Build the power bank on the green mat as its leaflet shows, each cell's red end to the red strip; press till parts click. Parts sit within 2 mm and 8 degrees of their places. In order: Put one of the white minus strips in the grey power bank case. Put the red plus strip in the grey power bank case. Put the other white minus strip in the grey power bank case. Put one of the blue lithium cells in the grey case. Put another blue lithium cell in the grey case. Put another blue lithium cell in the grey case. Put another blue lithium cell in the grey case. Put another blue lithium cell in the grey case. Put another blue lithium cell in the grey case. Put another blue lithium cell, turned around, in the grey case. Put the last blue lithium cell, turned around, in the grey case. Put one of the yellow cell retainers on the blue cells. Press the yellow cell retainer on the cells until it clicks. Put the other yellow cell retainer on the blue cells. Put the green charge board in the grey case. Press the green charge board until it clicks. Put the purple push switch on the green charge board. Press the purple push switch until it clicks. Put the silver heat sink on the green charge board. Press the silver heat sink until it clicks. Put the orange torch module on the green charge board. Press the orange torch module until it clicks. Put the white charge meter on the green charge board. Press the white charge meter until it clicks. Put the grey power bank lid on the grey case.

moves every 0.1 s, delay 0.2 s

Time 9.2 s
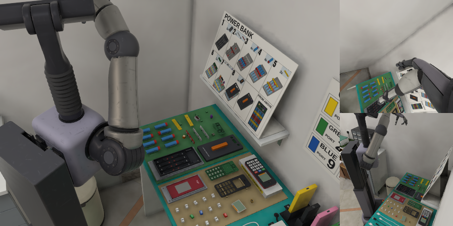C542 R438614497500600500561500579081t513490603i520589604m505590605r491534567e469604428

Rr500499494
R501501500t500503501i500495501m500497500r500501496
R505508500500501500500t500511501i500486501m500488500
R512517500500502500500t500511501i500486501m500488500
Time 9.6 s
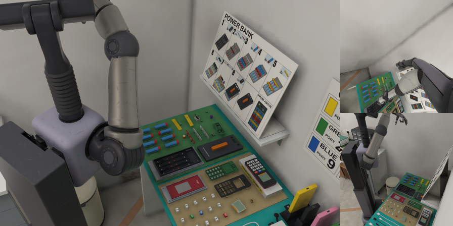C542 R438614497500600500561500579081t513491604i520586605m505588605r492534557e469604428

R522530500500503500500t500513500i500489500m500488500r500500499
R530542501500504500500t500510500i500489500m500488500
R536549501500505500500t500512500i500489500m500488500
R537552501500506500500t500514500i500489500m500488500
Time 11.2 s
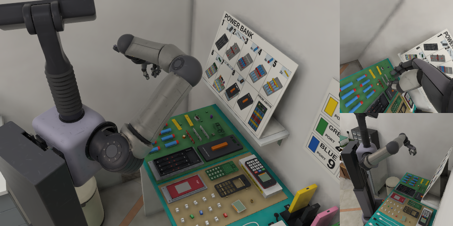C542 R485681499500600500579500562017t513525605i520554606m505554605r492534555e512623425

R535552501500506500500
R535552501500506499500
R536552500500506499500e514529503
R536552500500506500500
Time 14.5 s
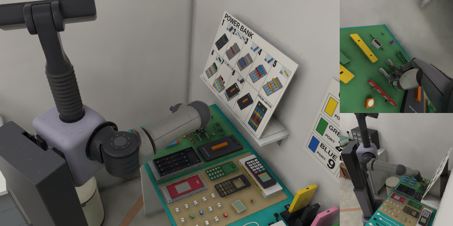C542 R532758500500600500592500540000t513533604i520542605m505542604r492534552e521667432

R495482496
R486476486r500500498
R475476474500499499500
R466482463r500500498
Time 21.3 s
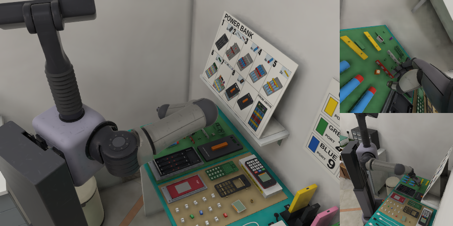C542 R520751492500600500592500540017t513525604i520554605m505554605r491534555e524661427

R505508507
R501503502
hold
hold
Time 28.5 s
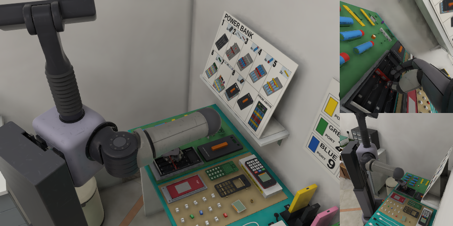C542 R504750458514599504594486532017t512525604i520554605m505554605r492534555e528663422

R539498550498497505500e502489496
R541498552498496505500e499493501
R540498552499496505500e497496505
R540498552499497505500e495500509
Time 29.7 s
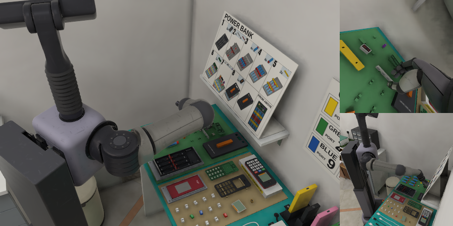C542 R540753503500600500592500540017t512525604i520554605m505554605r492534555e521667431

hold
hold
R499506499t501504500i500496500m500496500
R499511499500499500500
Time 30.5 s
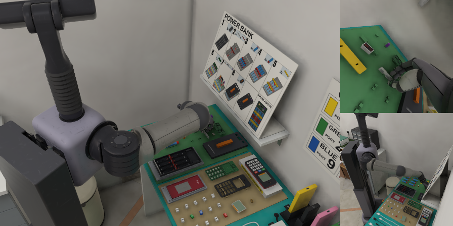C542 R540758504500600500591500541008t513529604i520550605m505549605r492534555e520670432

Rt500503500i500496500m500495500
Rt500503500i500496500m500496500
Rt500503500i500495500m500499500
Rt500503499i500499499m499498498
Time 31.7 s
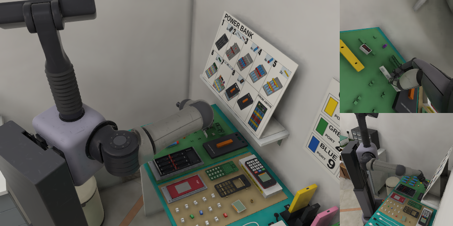C542 R537751498501600501591499541000t514534604i519544605m507543605r492534551e525663427

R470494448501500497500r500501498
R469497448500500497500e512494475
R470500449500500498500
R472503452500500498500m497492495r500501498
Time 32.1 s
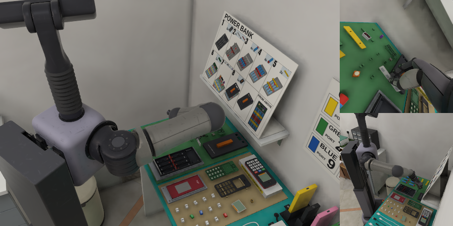C542 R527748480505600502591495541000t514534604i519544605m507543605r492535549e530657417

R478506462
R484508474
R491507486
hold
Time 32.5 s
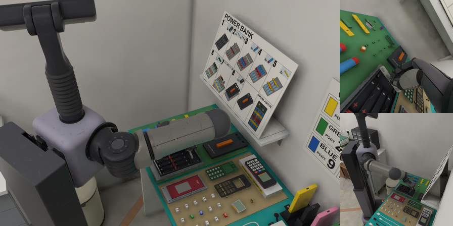C542 R519750465506600503591493541000t513534603i519544605m505542605r491536547e533658412

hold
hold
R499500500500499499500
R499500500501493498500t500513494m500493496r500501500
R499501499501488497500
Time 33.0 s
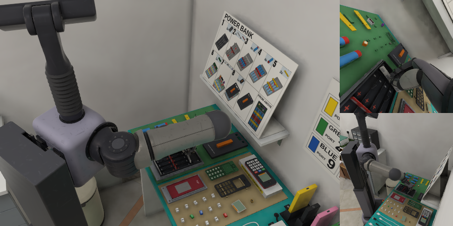C542 R519751464507600503591493541000t513534603i519544605m505542605r491536547e533659412

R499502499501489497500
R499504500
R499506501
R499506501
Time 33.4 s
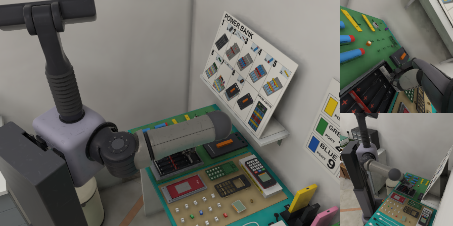C542 R519751464509599505585490551000t513534603i519544605m505542605r491537547e533658411

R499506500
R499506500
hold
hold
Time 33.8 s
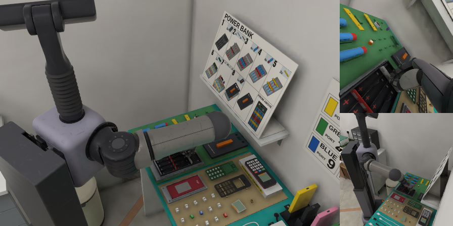C542 R519754464509599505585489551000t513534603i519544605m505542605r491537547e533660412

hold
hold
Rt500507498i500497499m499496498
Rt499500500i500499500m500499500
Rt500499500i500502500m500502500
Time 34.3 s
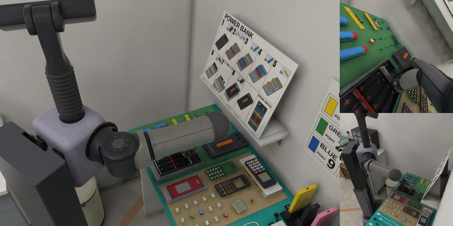C542 R519754464509599505585490551000t513533603i519544605m505542605r491537547e533660412

Rt500498500i500503500m500503500
Rt500497500i500504500m500504500
Rt500493500i500507500m500509500r500499502
Rt500494500r500499504
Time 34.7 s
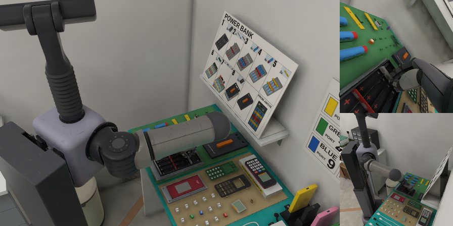C542 R519754464509599505585490551003t513531604i519547605m505545605r491537547e533660412

Ri500505500m500506500r500499504
Rt500498501m500503500r500499505
Rt500498501r500499504
Rr500499504
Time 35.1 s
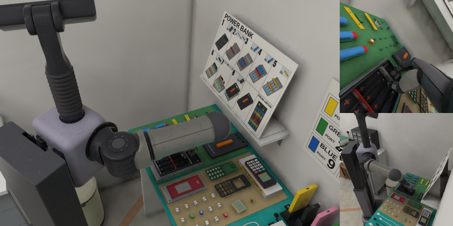C542 R519754464509599505585489551015t513526604i519553605m505553605r492535551e533660412

Rt500498501
hold
R499499500
R499495500
R499489500t500498500e502496494
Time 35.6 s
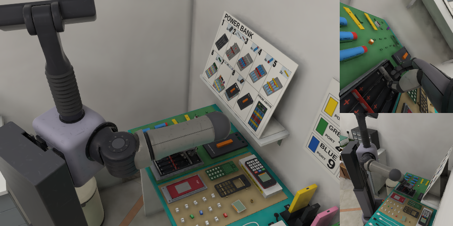C542 R519754464509599505585490551016t513525605i519554605m505554605r492534555e533660412

R495485504
R488484512t500500499
R484488518t500501500
R485493519
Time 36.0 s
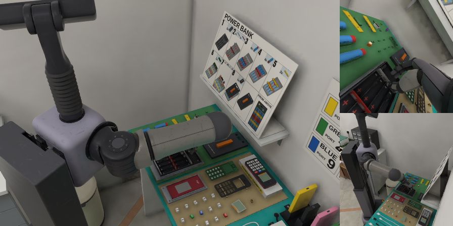C542 R517749466509599505585490551018t513524604i519554605m505554605r492534555e533658412

R488497514
R493499507
hold
hold
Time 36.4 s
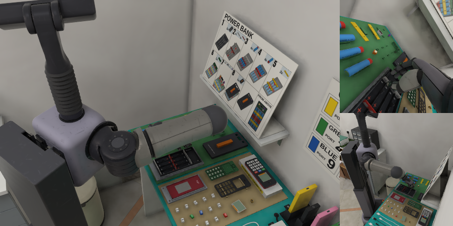C542 R513748471509599505585490551017t513524605i519554605m505554605r492534555e530658417

hold
Rt500496501i500506502m500497498
Rt500486502i499517503m499487488
Rt500474501i498527501m499483473
Rt500470498i494528497m500488466
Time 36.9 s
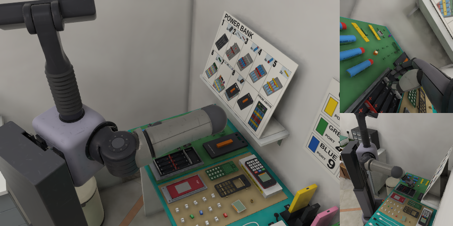C542 R513748471509599505585490551019t513523605i519557606m505552604r492534555e530658417

Rt500477497i495519496m501495471
Ri495509497
Ri498503499m500499493
Rm500500497
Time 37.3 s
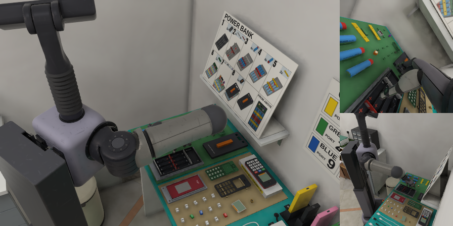C542 R513748471509599505585490551057t513492604i514587605m505537567r492534555e530658417

R499500501t500503501i500497501
R495499506500501501500t500506502i500494502
R490499512499503502500t500503501i500497501
R483500521498507505500t500507502i500496501
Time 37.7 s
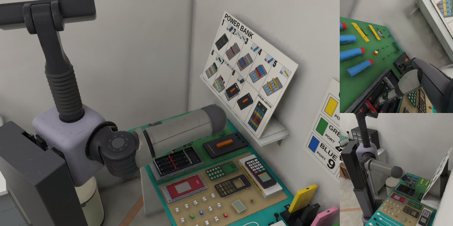C542 R513748471509599505585490551058t513491604i513587604m505537562r492534555e530658418

R479502526497509507500t500499500i500501500
R478507527497508507500t500499500
R480511524498506505500
R485513519e488517516
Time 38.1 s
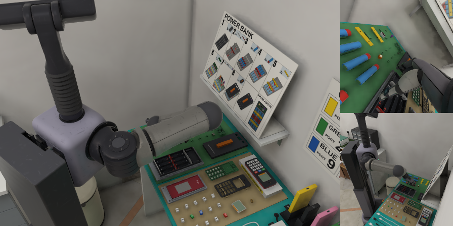C542 R507749478503600502590496544052t513495605i513582606m505537562r492534555e526660426

R489513513500502501500e491515511
R493508507
R496504503
hold
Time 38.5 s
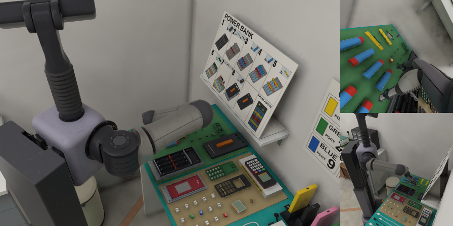C542 R502754485500600500592500540054t513494604i513584605m505537562r492534555e522666431

hold
hold
R499506500t500505500i500496500
R500511500500499499500i500496500
R499510499i500497500
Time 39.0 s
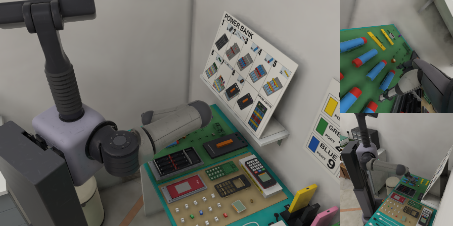C542 R502754485500600500592500540054t513494605i513584605m505537562r492534555e521666431

R499505499t500504500i500501499
Rt500504500i500507498
Rt500505500
Rt500502500
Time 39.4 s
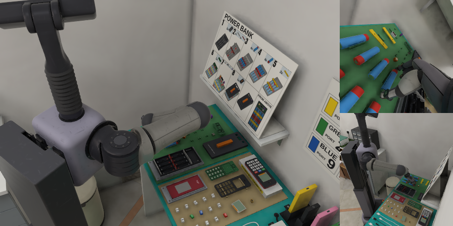C542 R502758485501600500591499541045t513500605i513578607m505537562r492534555e521668432

Rt500505500i500498500
Rt500512500i500490501m500500497r500500497
R500498500t500517500i500485502
R499489498t501517500i500487501
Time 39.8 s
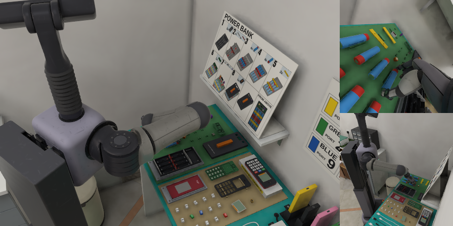C542 R502758485501600500591499541042t513503605i513578607m505537562r492534555e521668432

R499480492t501518500m500500497r500500498
R497475476t501518499r500500498
R495477457m500500497r500500498
R493484443m500500497r500500498e520488472
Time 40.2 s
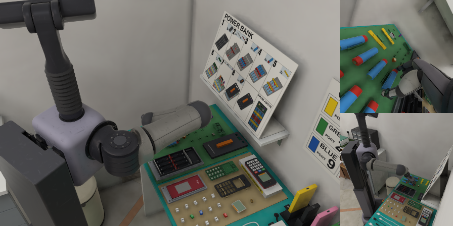C542 R501752482501600500591499541041t513503605i513576607m505537558r492534551e523664429

R493490438e519495469
R493496437m500500498r500501498
R493500441
R493504452m500501498r500501498
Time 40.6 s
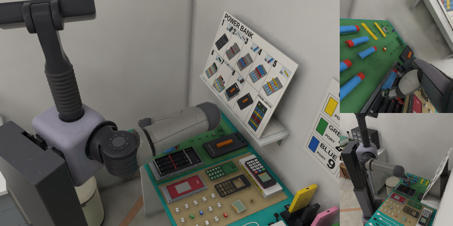C542 R500748461501600501591499541041t512503605i513576607m505537555r492534549e530661419

R495507466
R497506481
hold
hold
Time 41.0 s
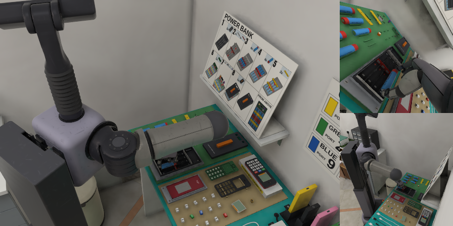C542 R498750447501600501591499541042t512503605i513576607m505538553r492535548e532662414

hold
R499499501499501501500
R500501502
R500502502499502502500
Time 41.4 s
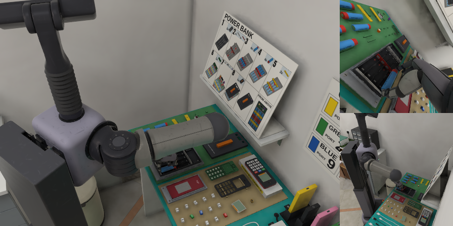C542 R498750446500600500591500540042t512503605i513576607m505538553r492535547e532662413

R500504502
R499504501
R499504501
R499504500
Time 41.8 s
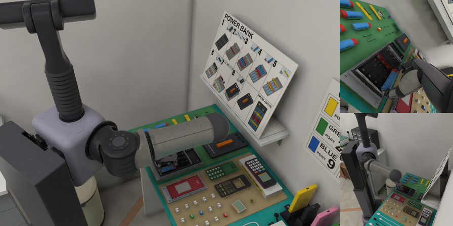C542 R498751447498600499592502539042t512503605i513576607m505538553r492535547e532663413

R499505500
R499505500
R499505500
R499504500
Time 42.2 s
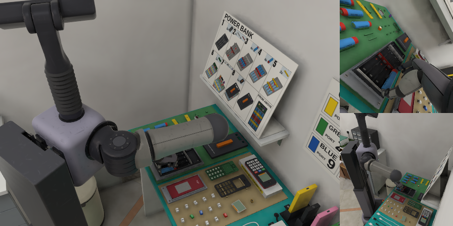C542 R498753447498600499592502539042t512503605i513576607m505538553r492535547e532664414

R500504500
R499500500
R499499500
hold
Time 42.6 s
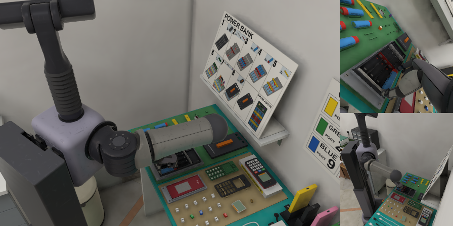C542 R498754447499600500592501539042t512503605i513576607m505538553r492535547e532664414

hold
hold
hold
R500500500t502517500i500491501r500501499
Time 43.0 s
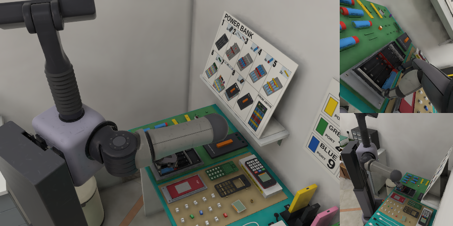C542 R498753447499600499592502539042t512503605i513576607m505538553r492535547e532664414

R500499500t501508501i500496501
Rt500499500i500501500r500499500
R499497500t500498500i500502500r500499501
R499488502t500497500i500503499
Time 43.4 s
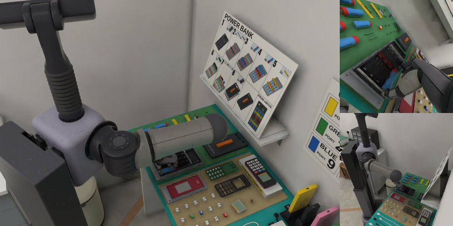C542 R498753447498600499592502539044t512501605i513577607m505538553r492535547e532664414

R499480507
R499482526t500494500i500504499m500499502r500500502
R499490546i500506499m500499506r500499504
R498497561500499499500t500496500m500498506r500499505
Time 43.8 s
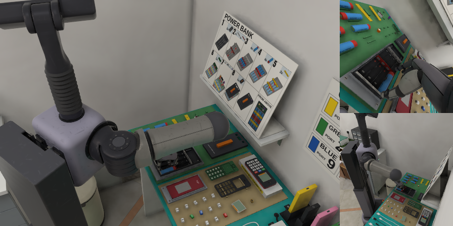C542 R498748452499600499592502539048t512496605i513578607m505537554r492535549e532660415

R498500567i500505499m500499506r500499505e482504533
R498500567501499499500i500503499m500500504r500500504
R498501565
R498505558m500501502
